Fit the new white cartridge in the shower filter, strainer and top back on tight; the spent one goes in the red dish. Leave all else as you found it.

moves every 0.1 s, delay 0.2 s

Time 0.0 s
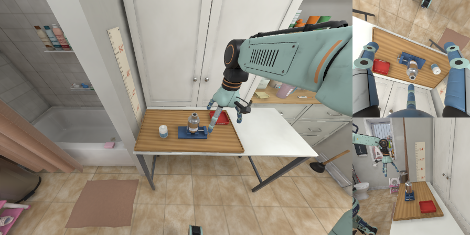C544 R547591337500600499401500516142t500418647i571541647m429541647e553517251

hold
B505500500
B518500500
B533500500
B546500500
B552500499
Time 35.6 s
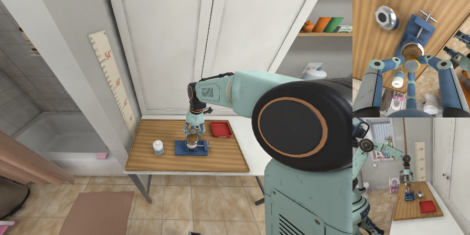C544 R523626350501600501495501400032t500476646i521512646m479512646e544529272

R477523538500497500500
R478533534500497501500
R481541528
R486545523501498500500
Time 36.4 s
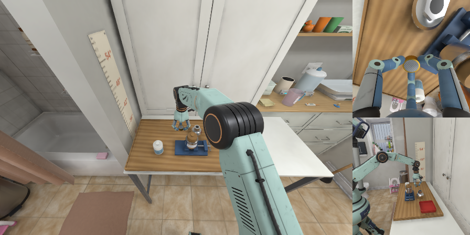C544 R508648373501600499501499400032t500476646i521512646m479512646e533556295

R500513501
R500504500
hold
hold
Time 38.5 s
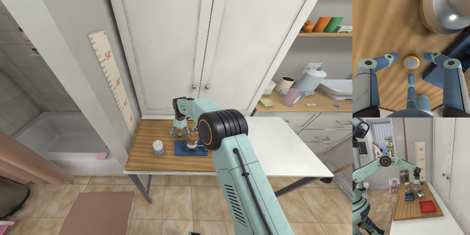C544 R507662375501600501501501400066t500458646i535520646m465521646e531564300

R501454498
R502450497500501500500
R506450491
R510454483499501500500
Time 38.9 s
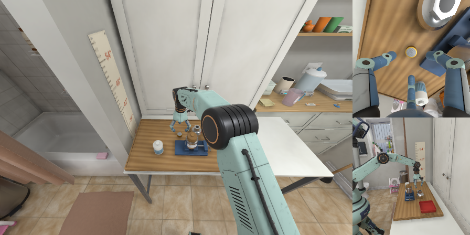C544 R507645375501600501501501400072t500456646i538522646m462522646e532557296

R517463473499502500500
R522474465499503500500
R526485460499503500500
R526495459499502500500
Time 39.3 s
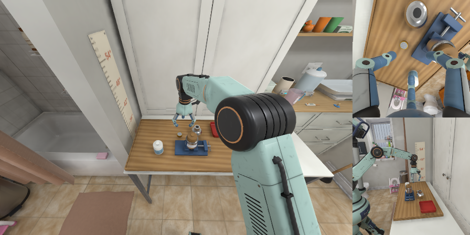C544 R512628368500600501499501400072t500456646i538522646m462522646e536543287

R521502467499502500500
R514504478
R507504489
hold
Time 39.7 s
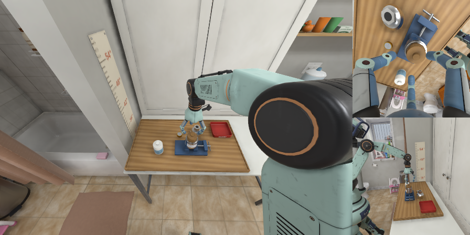C544 R522625352500600501495501400072t500456646i538522646m462522646e543530273

hold
R500500500
Rt500505500i496498500m504497500
R500504500
R500510500i496498500
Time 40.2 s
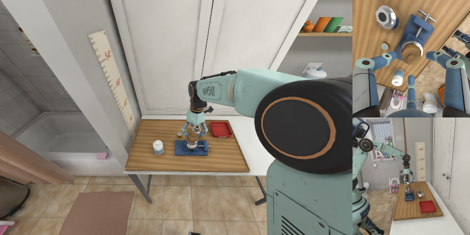C544 R524626349500600500495500400072t500456646i538522646m462522646e544528271

R500518500t500504500i496498500m504498500
R500522501t500504500i496497500m504498500
R500519501t500504500m504498500
R500513500t500504500i496497500m504498500
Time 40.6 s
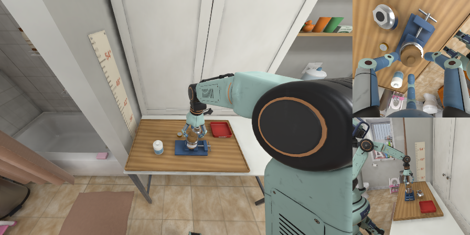C544 R524629349500600500495500400063t500460646i534520646m466520646e544529273

R500506499t500504500i496498500m504498500
R500502500t500504500i496498500m504498500
Rt500503499i496498499m504498499
Rt500509497i488493496m512493496
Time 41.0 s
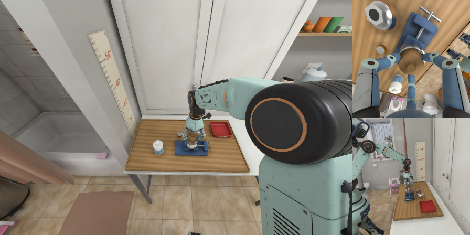C544 R524636349500600500495500400053t500465646i530517646m470517646e543531275

R500500500t500515495i481489492m519488492
R500496500t500516495i479488492m521488492
R500491500i480489492
R500483500m520489492
R500475499
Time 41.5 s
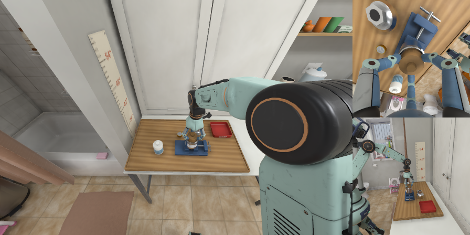C544 R524635349500600500495500400050t500467646i529516646m471516646e543531275

R500468499
R501466501500501500500
R510473506500503500500
R520481513500504500500
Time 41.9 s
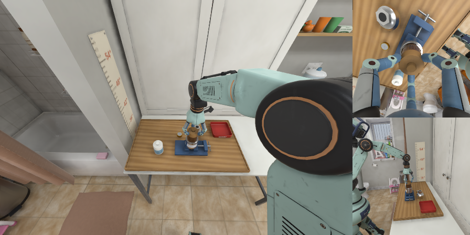C544 R524623349500600500495500400050t500467646i529516646m471517646e544528271

R533492521500507500500
R543501527500509500500
R547507529500510499500
R546510529500510499500
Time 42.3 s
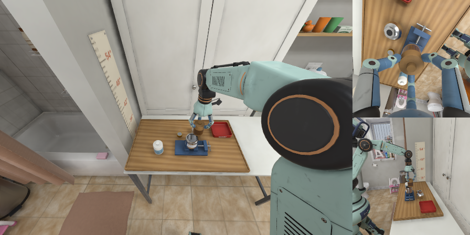C544 R532617354500600500488500401050t500467646i529516646m471517646e547528272

R546513529500510500500
R544516528501510500500
R544518527501510499500
R544521527501510499500
